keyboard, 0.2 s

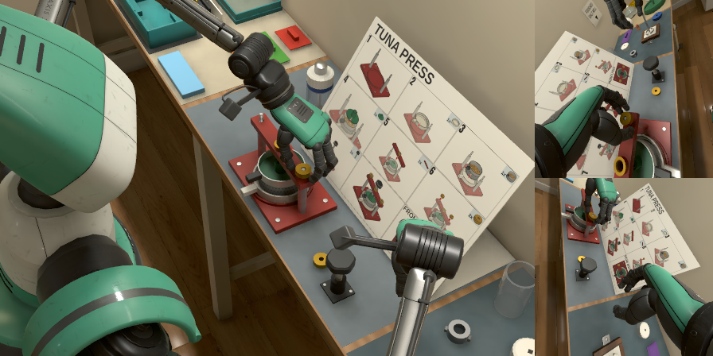R 187 872 608, 0 100 -1, 22 1 98, 34, tips 15 22 124, 23 71 126, 6 71 125, -10 40 66, -21 39 60. L 52 917 862, 1 100 -1, -88 1 48, 32, tips 15 -23 125, 24 -70 125, 6 -71 125, -10 -41 66, -22 -39 60. Base. Camera 1041, -1 74 68, 100 1 0

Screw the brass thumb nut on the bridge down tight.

R> x1 L> q12
